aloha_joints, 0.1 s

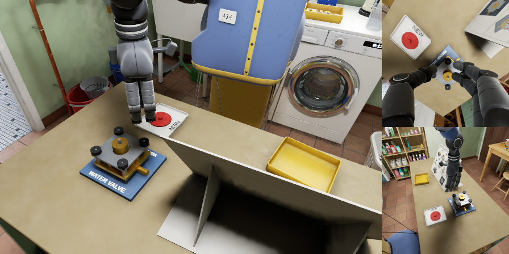R joints 130 29 -118 114 -70 29 138, 676 -112 180, -1 0 -100, 83 56 0, 34, tips 0 -30 176, 15 26 178, -15 26 178. Torso joints 580. Camera 1090 160 552, -71 -25 -66, -36 93 3
[2.276, 0.514, -2.057, 1.998, -1.221, 0.507, 2.403, 0.22, 0.000, -0.030, 0.176, 0.015, 0.026, 0.178, -0.015, 0.026, 0.178, 0.580]

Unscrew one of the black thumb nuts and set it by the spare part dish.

[2.270, 0.543, -2.073, 2.006, -1.232, 0.483, 2.425, 0.15, 0.000, -0.021, 0.173, 0.015, 0.019, 0.176, -0.015, 0.019, 0.176, 0.581]
